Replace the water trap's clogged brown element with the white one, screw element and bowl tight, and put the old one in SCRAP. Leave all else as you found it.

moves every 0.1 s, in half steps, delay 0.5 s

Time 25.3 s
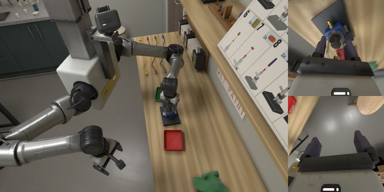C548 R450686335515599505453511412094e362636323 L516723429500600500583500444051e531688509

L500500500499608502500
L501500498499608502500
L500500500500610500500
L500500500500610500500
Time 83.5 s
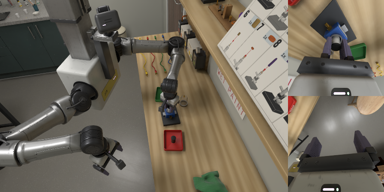C548 R450686335515599505453511412094e362636323 L516725429500600500441500581026e533674509

L502500501500610500500
L500500500500610500500
L500500500500610500500
L500500500499610502500e500492500
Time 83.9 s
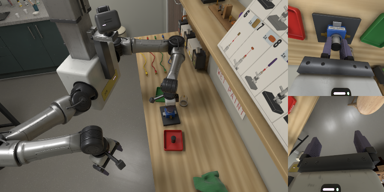C548 R450686335515599505453511412094e362636323 L516725429500600500518500598026e533673509

L500500500499602502500
L500500500500564500500
hold
hold
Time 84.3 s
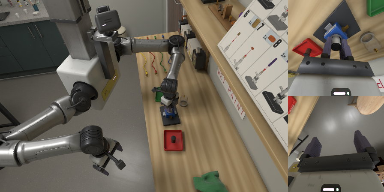C548 R450686335515599505453511412094e362636323 L516725429500600500584500554026e533673509

L500500500499500502500
hold
hold
L500500500500500500510
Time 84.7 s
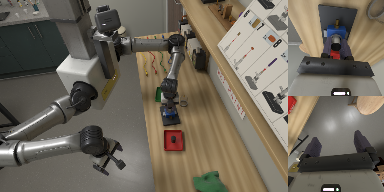C548 R450686335515599505453511412094e362635323 L516725429500600500600500498026e533672509

L500500500500500500507
hold
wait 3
L500500500500492500500
L500500500500454500500
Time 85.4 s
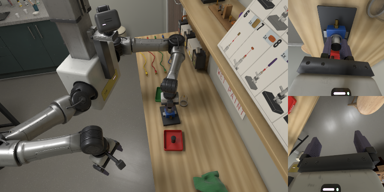C548 R450686335515599505453511412094e362635323 L516725429500600500600500497026e533672509

L500500500500414500500
L500500500500396500500
L500500500500392500500
L500500500500390500500e500500500
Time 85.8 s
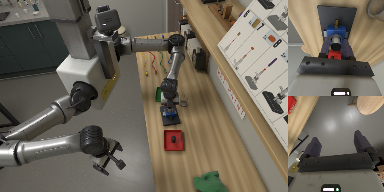C548 R450686335515599505453511412094e362635323 L516725429500600500600500498033e533672509

L500500500500390500500
L500500500500390500500
L500500500502392501500
L500500500502392501500
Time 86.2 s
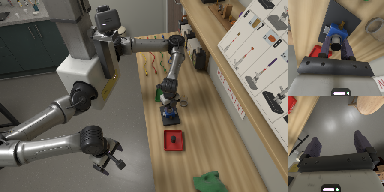C548 R450686335515599505453511412094e362635323 L516725429500600500587500549033e533673509

L501500498500390500500
L500500500500390500500
L500500500500390500500e500500500
L500500500501392498500
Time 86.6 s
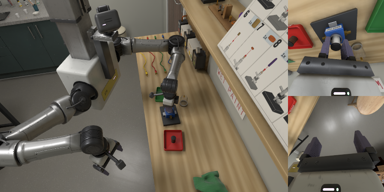C548 R450686335515599505453511412094e362636323 L516725429500600500524500597033e533673509

L500500500501392498500
L500500500500390500500
L500500500500390500500
L500500500500390500500
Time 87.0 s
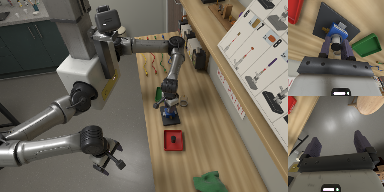C548 R450686335515599505453511412094e362636323 L516725429499600500437499578033e533675509

L500500500500392500500
L500500500500392500500
L500500500500390500500
L500500500502390501500e500502500
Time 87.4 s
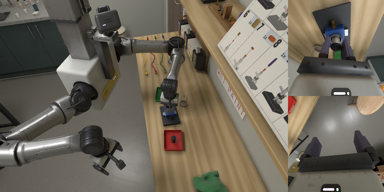C548 R450686335515599504453511412094e362636323 L516725429500600500400500507033e532676509

L500500500502392501500
L500500500500392500500
L500500500500390500500
L500500500501390498500
